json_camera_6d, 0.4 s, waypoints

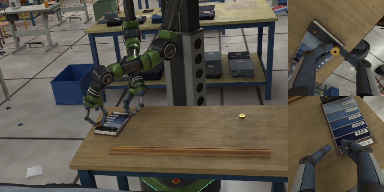R -64 77 1652, -28 95 -13, -82 -17 55, 24, tips 0 -21 145, 12 20 147, -12 19 146. L -215 124 1530, 15 89 44, -95 25 -19, 16, tips 0 17 145, 12 -16 146, -12 -16 146. Base. Camera 1670, -12 -89 -44
{"right": {"position": [-0.064, 0.077, 1.652], "rotation": [-0.505, -0.259, -0.824, -0.816, -0.170, 0.553], "gripper": 0.024, "thumb": [0.000, -0.021, 0.145], "index": [0.012, 0.020, 0.147], "middle": [-0.012, 0.019, 0.146]}, "left": {"position": [-0.215, 0.124, 1.530], "rotation": [0.275, 0.389, -0.879, -0.950, 0.248, -0.187], "gripper": 0.016, "thumb": [0.000, 0.017, 0.145], "index": [0.012, -0.016, 0.146], "middle": [-0.012, -0.016, 0.146]}, "base": [0.000, 0.000, 0.000]}

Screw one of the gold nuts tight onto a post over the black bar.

{"right": {"position": [-0.064, 0.081, 1.655], "rotation": [-0.509, -0.253, -0.823, -0.815, -0.166, 0.555], "gripper": 0.024, "thumb": [0.000, -0.022, 0.145], "index": [0.012, 0.020, 0.147], "middle": [-0.012, 0.022, 0.148]}, "left": {"position": [-0.214, 0.133, 1.533], "rotation": [0.283, 0.386, -0.878, -0.946, 0.263, -0.190], "gripper": 0.001, "thumb": [0.000, 0.011, 0.143], "index": [0.012, -0.012, 0.146], "middle": [-0.012, -0.010, 0.144]}, "base": [-0.001, 0.001, 0.000]}
